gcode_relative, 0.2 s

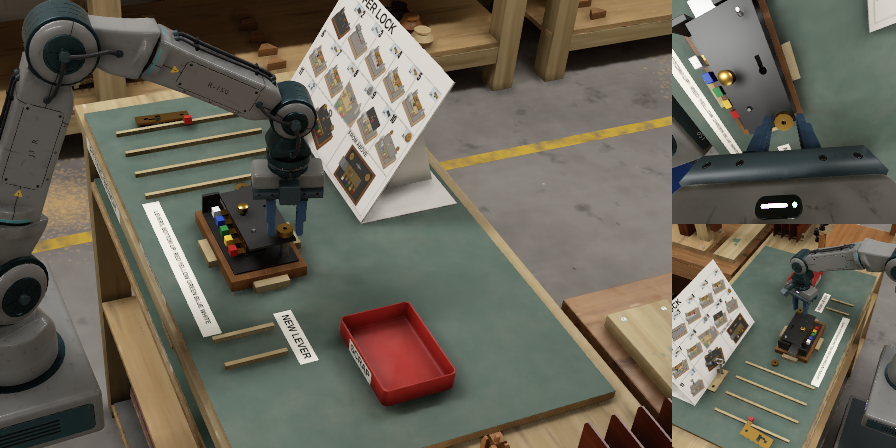R 511 -33 982, 0 1 -100, 95 -31 0, 35. Base. Camera -87 -1337 2104, 37 70 -61, 90 -43 6

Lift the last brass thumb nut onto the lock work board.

G91 G1 X-0.3 Y0.2 Z-0.4 A0.0 B0.1 C-22.2 S34.7
